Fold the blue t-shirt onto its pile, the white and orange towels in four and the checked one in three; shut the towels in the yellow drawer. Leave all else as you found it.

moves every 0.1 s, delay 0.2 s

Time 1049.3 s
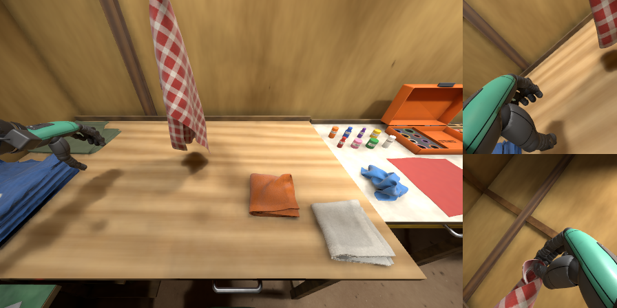C542 R464487352456562565465422552000t515548621i520559626m504555625r487551622l472552609e573499283 L403572331502597524490525404065t515493624i521413625m504413625r487412622l472411609e379506218 E500532

hold
hold
hold
hold
hold
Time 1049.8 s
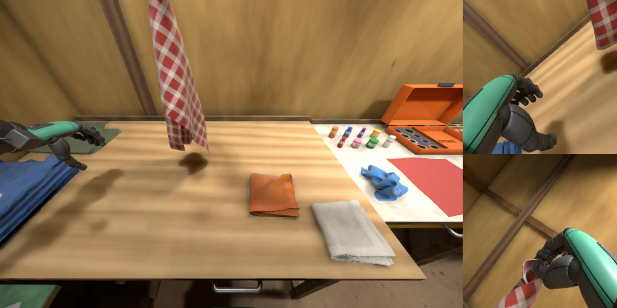C542 R464487352456562565465422552000t515548621i520559626m504555625r487551622l472552609e573499283 L403572331502597524490525404065t515493624i521413625m504413625r487412622l472411609e379506218 E500532

hold
hold
hold
hold
hold
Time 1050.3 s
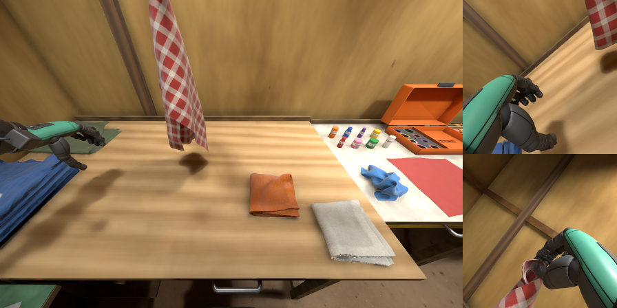C542 R464487352456562565465422552000t515548621i520559626m504555625r487551622l472552609e573499283 L403572331502597524490525404065t515493624i521413625m504413625r487412622l472411609e379506218 E500532

hold
hold
hold
hold
hold
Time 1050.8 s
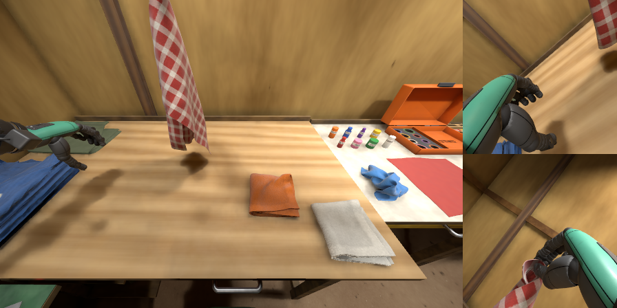C542 R464487352456562565465422552000t515548621i520559626m504555625r487551622l472552609e573499283 L403572331502597524490525404065t515493624i521413625m504413625r487412622l472411609e379506218 E500532

hold
hold
hold
hold
hold
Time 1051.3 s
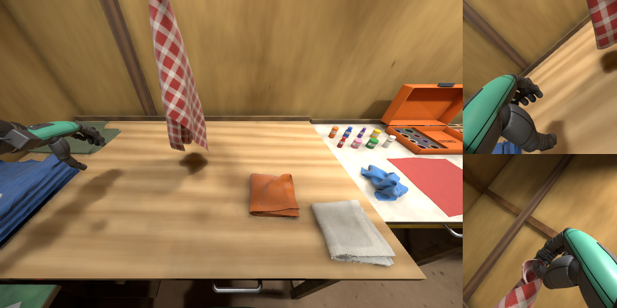C542 R464487352456562565465422552000t515548621i520559626m504555625r487551622l472552609e573499283 L403572331502597524490525404065t515493624i521413625m504413625r487412622l472411609e379506218 E500532

hold
hold
hold
hold
R500500497
R499501494
